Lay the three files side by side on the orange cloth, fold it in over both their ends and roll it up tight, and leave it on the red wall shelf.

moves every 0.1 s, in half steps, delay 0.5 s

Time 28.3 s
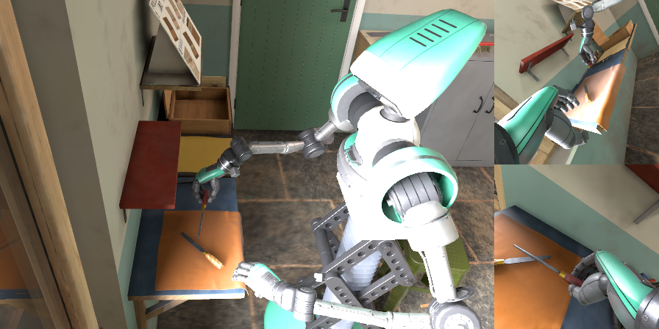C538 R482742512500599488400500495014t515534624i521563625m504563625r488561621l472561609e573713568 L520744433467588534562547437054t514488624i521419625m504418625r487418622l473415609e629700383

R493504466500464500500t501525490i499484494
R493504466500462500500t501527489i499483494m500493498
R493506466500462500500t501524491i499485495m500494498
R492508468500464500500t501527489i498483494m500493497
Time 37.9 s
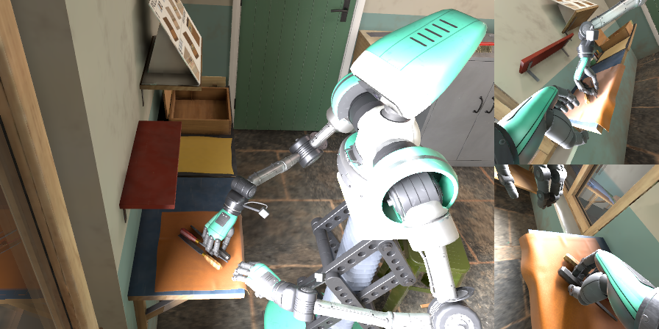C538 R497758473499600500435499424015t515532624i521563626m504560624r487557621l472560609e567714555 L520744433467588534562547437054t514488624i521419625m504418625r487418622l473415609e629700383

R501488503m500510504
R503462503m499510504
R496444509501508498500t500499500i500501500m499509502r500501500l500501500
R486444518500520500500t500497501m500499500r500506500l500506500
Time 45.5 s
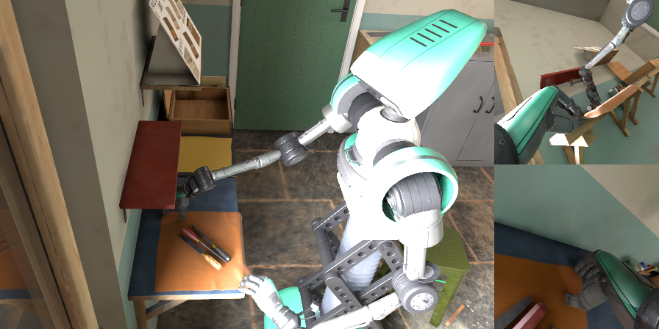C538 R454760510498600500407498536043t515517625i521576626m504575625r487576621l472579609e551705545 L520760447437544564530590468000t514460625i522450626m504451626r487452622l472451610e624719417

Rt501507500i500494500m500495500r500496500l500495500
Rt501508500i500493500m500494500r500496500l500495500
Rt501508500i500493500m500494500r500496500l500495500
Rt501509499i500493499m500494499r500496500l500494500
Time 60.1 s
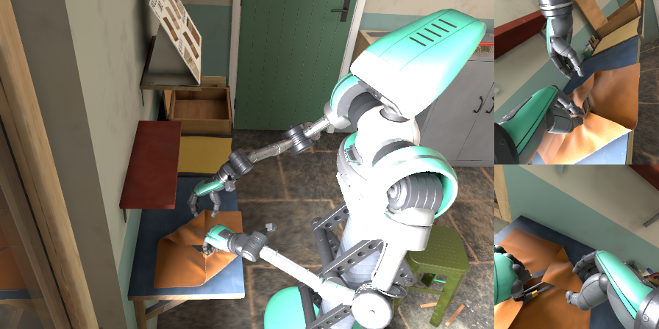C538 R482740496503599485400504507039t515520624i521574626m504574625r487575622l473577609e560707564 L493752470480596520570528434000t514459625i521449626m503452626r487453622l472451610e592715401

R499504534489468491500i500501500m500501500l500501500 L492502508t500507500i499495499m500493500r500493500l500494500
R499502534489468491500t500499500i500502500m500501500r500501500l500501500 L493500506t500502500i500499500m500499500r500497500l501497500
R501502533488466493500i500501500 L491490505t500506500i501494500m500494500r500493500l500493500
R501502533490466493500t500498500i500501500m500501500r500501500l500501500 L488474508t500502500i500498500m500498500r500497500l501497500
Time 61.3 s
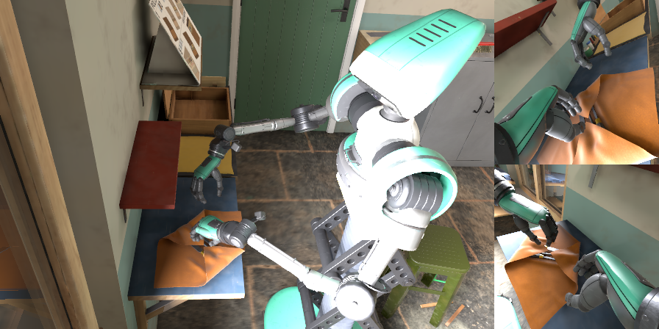C538 R487741517523593470418501442046t515516624i521577626m504577625r487578622l473580609e567699585 L486746475482597518570526434019t514470624i521436625m504436625r487436622l472434609e583715407

R547512537481484529500i500502500m500502500l500501500 L475498466499464493500t500505500i500495500m500495500r500495500l500495500
R547510537481486529500 L475502466497464492500t500501500i500499500m500499500r500499500l500499500
R546512535482486527500t501498500i500502500m500502500r500501500l500502500e561518485 L475502466497464492500t500504500i500496500m500497500r500496500l500496500
R542512533483484525500 L475504466499464493500t500502500i500498500r500499500l500499500e480494507
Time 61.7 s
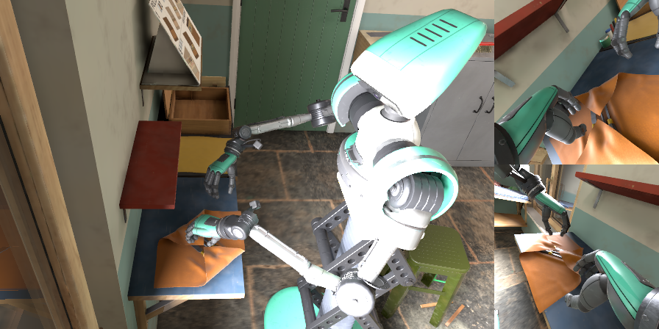C538 R497742524507591459427477436049t515515624i521579626m504579625r487580622l472582609e583697594 L483741468483598513586521452028t515475624i521432625m504432625r487431622l472429609e583716410

R529508523488488519500 L475506466499464493500t500503500i500497500m500497500r500497500l500497500e478492501
R515504511 L474508463497464492500r500499500e473490502
R504502502499498502500 L475510468497466492500t500502500r500498500e471488503
L475510468499464493500i500499500m500499500l500498500e467484497
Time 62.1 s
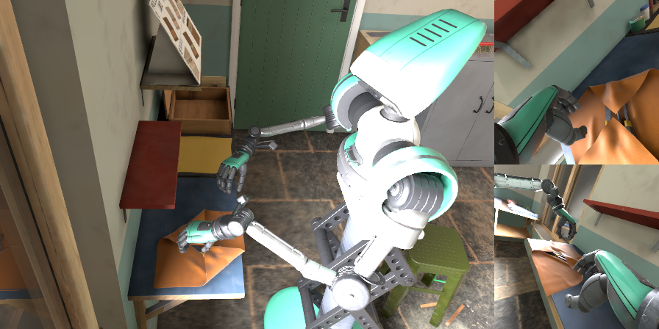C538 R506744532493584447441453434052t515513624i521581626m504581625r487581622l472583609e598699595 L478741461486599507596515476036t515479624i521428625m504427625r487427622l472425609e582717415

L475510466499464493500i500499500m500499500e464480493
L475510466499464493500t500502500i500498500m500498500r500498500e463480495
L475510468499466493500e464482504
L476512470499468491500e464482509
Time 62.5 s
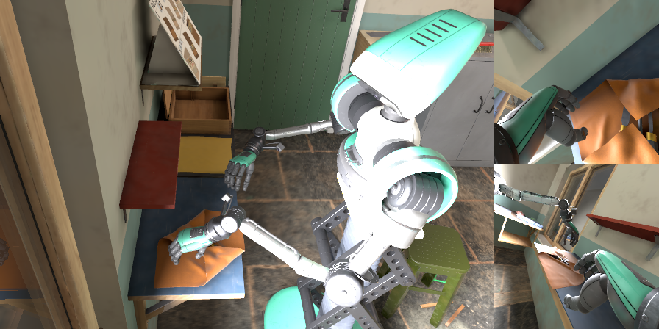C538 R511745536487579441451443434055t515512624i521581626m504582625r487582622l472585609e606702592 L473743453490599503600510502042t515481624i521425625m504425625r487425622l472422609e577716417

L483506480499476493500e473482502
L491502490e483486493
Le495494491
hold
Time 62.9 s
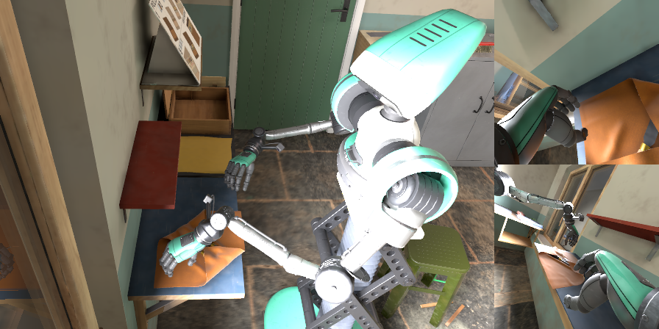C538 R511745536487579440451443434055t515512624i521581626m504582625r487582622l472585609e606702592 L468745446495600500596505528045t515483624i521423625m504423625r487423622l472421609e570712416

hold
hold
L482510512500494500500e481488509
L467524521500490500500e464476519
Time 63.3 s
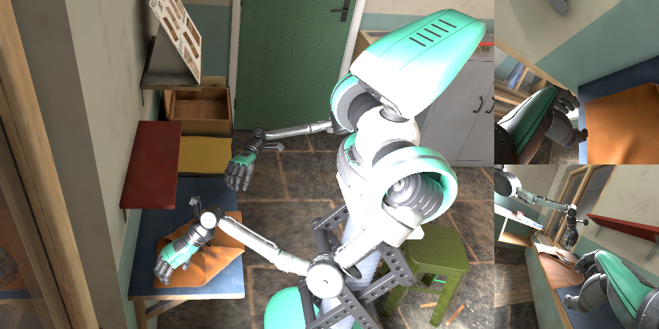C538 R511745536488579440451443434055t515512624i521581626m504582625r487582622l472585609e606702592 L464746443499600499591501541046t515484624i521423625m504422625r487422622l472421609e564709416

L470538520501488498500e467480527
L482548512501488498500e482490527
L493542506
L499528502
L503522499
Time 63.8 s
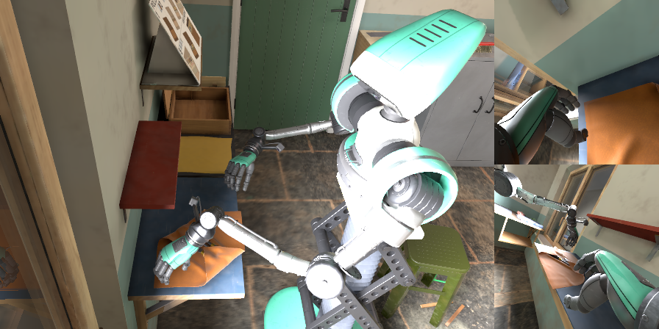C538 R511745535487579440451443434055t515512624i521581626m504582625r487582622l472585609e606702592 L463747443499600499591501542046t515484624i521423625m504422625r487422622l472421609e563708417

L501518498
L500512500
hold
R500500500 Lt501499500
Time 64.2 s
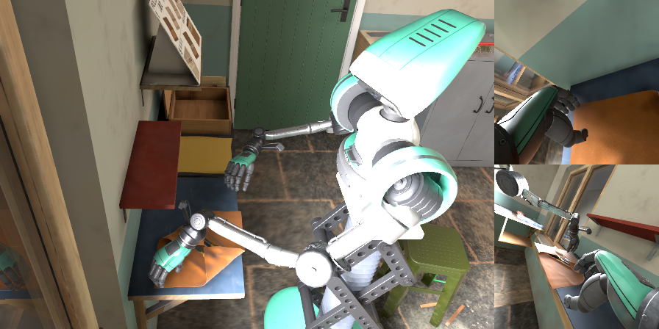C538 R511746536488579440451443434055t515512624i521581626m504582625r487582622l472585609e606702592 L459756446500600500587500549046t515484624i521423625m504422625r487422622l472421609e558705422

hold
Lt501497500i500502500m500502500r500503500l500502500
L502506501t501495500i500505500m500505500r500505500l500504500
L504506502r500505500
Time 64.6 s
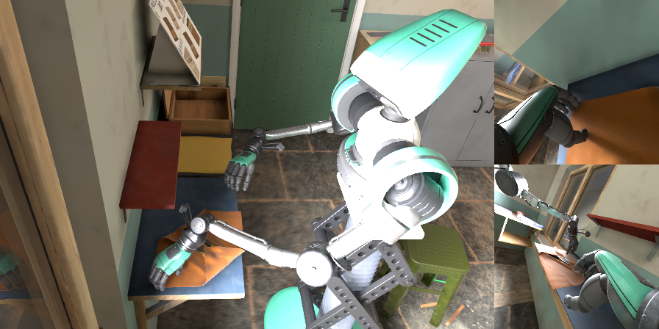C538 R511745535487579440451443434055t515512624i521581626m504582625r487582622l472585609e606702592 L459759446499600499587501548046t514484624i521423625m504423625r487422622l472421609e558705422

L506506502i500504500m500504500r500506500l501504500
Lt501496500i500504500m500504500r500506500l501505500
L504506500t501496500i500504500m500504500r500506500
L506506501i500504500m500504500r500506500l500504500
L506506502t500496500i500504500m500504500r500506500l500505500
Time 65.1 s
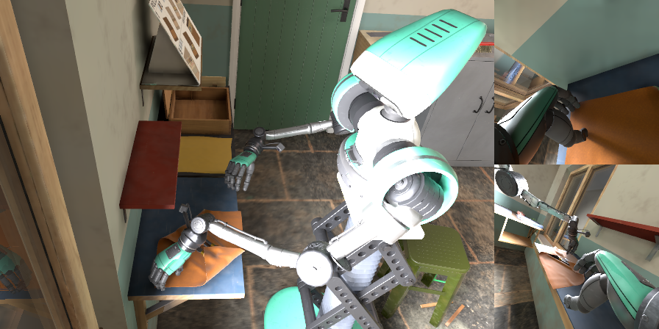C538 R512745536487579440451443434055t515512624i521581626m504582625r487582622l472585609e606702592 L459759446499600499587501548042t515482624i521425625m504426625r487425622l472423609e558705422

L506506502t500496500i500504500m500504500r500506500
L506506502t500496500i500504500m500504500r500506500l500505500
L506506501t501496500i500504500m500504500r500506500l500505500
L506506501t501496500i500504500m500504500r500506500l500505500
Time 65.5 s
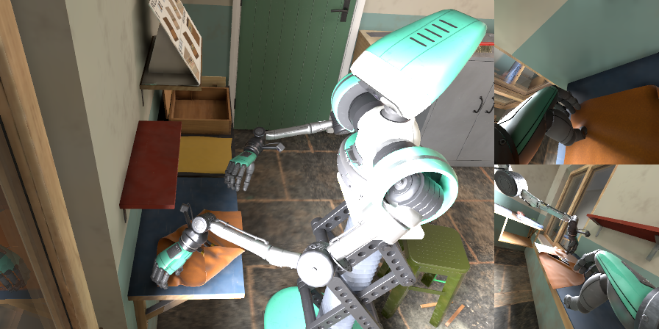C538 R512745536487579440451443434055t515512624i521581626m504582625r487582622l472585609e606702592 L460759447499600500588501548035t515480624i521429625m504430625r487432622l473428609e559705422

L506506501t501496500i500504500m500504500r500506500l500506500
L506506501t500496500i500505500m500504500r500506499l500506500
L506506502t500495500i500505500m500504500r500506499l500506500
L506506502t500495500i500505500m500504500r500506500l500506500
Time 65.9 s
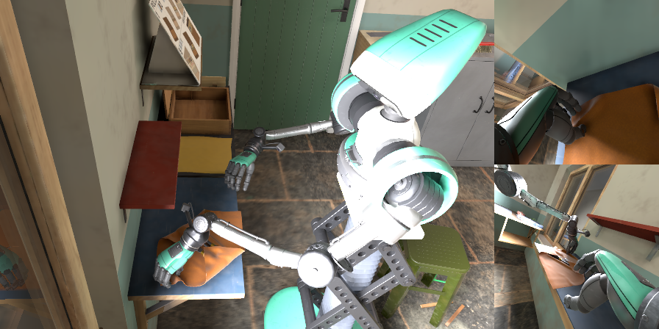C538 R512745536487579440451443434055t515512624i521581626m504582625r487582622l472585609e606702592 L461759447499600500587501548026t514475624i521434625m504435625r487440622l473434609e559706422

Lt500495500i500505500m500504500r500505500l500506500
Lt501495500i500505500m500504500l500506500
L503504499t500495500i500505500m500504500l500505500
L506492502t500495500i500505500m500504500
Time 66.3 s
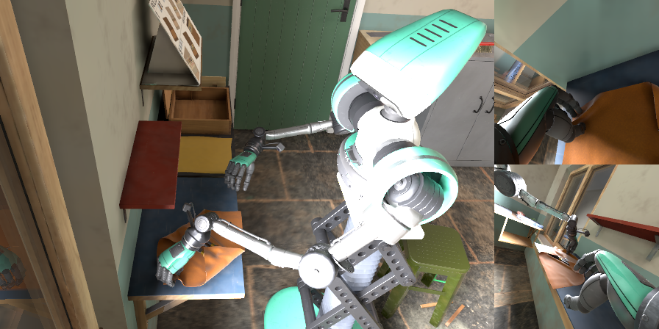C538 R512745536487579440451443434055t515512624i521581626m504582625r487582622l472585609e606702592 L461759448499600500587501548017t515471624i521439625m504440625r487447622l472441610e560706422

L507478505t500495500i500505500m500504500
L507466505t500495500i500506499m500504500
L507464505t500494500m500505500
L505476504t500493500m500505500
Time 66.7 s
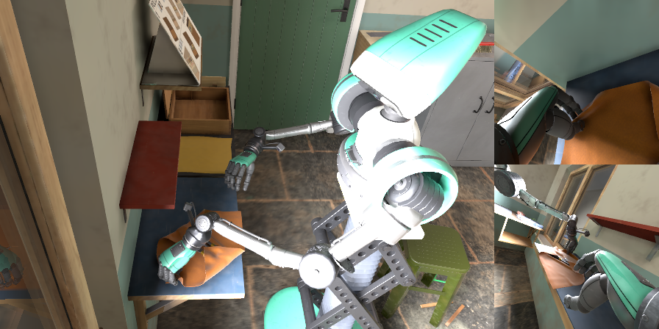C538 R512745536487579440451443434055t515512624i521581626m504582625r487582622l472585609e606702592 L462759448499600500587501548006t515466624i521445625m504445625r487453622l472448610e560707422

L503490503t501491498i500505498m500502499
Lt503479492i499512495m501505497
Lt504469486i498518492m501508495
Lt505466484i497519491m501510495
